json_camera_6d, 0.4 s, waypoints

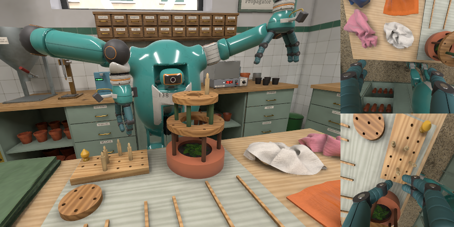R -143 49 533, 3 94 33, -52 -27 81, 19, tips 0 -19 146, 12 18 147, -12 17 147. L 380 -196 579, 5 95 30, -98 10 -16, 126, tips 0 75 145, 12 -74 147, -12 -74 147. Base. Camera 1160, -4 -95 -30
{"right": {"position": [-0.143, 0.049, 0.533], "rotation": [-0.853, 0.201, -0.482, -0.521, -0.268, 0.811], "gripper": 0.019, "thumb": [0.000, -0.019, 0.146], "index": [0.012, 0.018, 0.147], "middle": [-0.012, 0.017, 0.147]}, "left": {"position": [0.380, -0.196, 0.579], "rotation": [0.186, 0.284, -0.940, -0.981, 0.098, -0.165], "gripper": 0.126, "thumb": [0.000, 0.075, 0.145], "index": [0.012, -0.074, 0.147], "middle": [-0.012, -0.074, 0.147]}, "base": [0.000, 0.000, 0.000]}

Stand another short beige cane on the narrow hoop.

{"right": {"position": [-0.140, 0.125, 0.558], "rotation": [-0.853, 0.199, -0.482, -0.521, -0.268, 0.811], "gripper": 0.019, "thumb": [0.000, -0.019, 0.146], "index": [0.012, 0.018, 0.147], "middle": [-0.012, 0.017, 0.147]}, "left": {"position": [0.380, -0.196, 0.579], "rotation": [0.186, 0.285, -0.940, -0.981, 0.098, -0.165], "gripper": 0.126, "thumb": [0.000, 0.075, 0.145], "index": [0.012, -0.074, 0.147], "middle": [-0.012, -0.074, 0.147]}, "base": [0.000, 0.000, 0.000]}
